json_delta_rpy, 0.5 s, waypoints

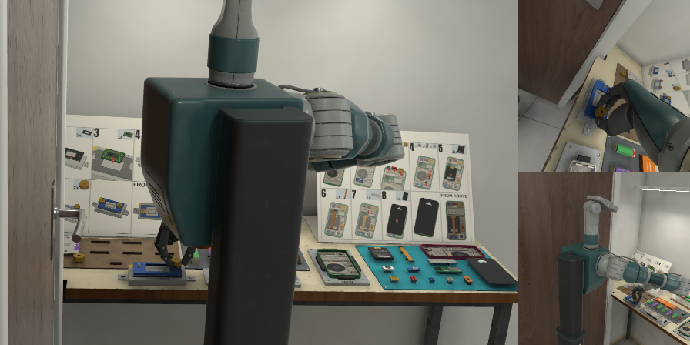R 492 -81 44, 0 2 -100, 34 94 2, 16, tips 14 31 124, 24 63 126, 5 62 124, -10 42 57, -22 41 51. Base. Camera -1098 444 768, 88 -39 -29, -38 -92 9

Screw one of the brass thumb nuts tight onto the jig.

{"arm": {"position": {"x": -3.1, "y": 1.2, "z": -0.3}, "rotation": {"roll": -0.3, "pitch": -0.5, "yaw": -37.1}, "grip": 0.01, "thumb": {"thumb_x": 5.3, "thumb_y": 23.0, "thumb_z": -8.0}, "index": {"index_x": -2.8, "index_y": -15.1, "index_z": -5.0}, "middle": {"middle_x": 0.0, "middle_y": -9.2, "middle_z": -3.2}, "ring": {"ring_x": 0.1, "ring_y": 0.7, "ring_z": -0.6}, "little": {"little_x": 0.4, "little_y": -0.9, "little_z": 0.5}}, "base": {"forward": -0.1, "left": 0.0, "turn_left": 0.0}}
